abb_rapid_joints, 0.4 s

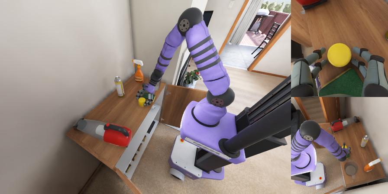R joints 11 36 -6 125 75 46 -63, 489 46 830, 22 61 -77, 94 -34 0, 68, tips 18 -42 147, 18 42 146, -18 42 146, -18 -42 146. Torso joints 496. Camera 228 490 1392, 33 -63 -71, -88 -47 0
MoveAbsJ [10.5,36.1,-6.2,125.2,74.5,45.6,-62.7], vmax, fine, tool0;
g_MoveTo 68.0;
Set_thumb [18.4,-42.2,146.6];
Set_index [18.4,41.9,146.3];
Set_middle [-18.4,41.9,146.3];
Set_ring [-18.4,-41.8,146.3];
Set_torso [496.1];

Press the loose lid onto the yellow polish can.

MoveAbsJ [10.3,36.0,-6.0,125.2,74.7,45.4,-62.4], vmax, fine, tool0;
g_MoveTo 54.8;
Set_thumb [18.4,-34.7,146.6];
Set_index [18.4,34.7,146.4];
Set_middle [-18.4,34.7,146.4];
Set_ring [-18.4,-34.7,146.4];
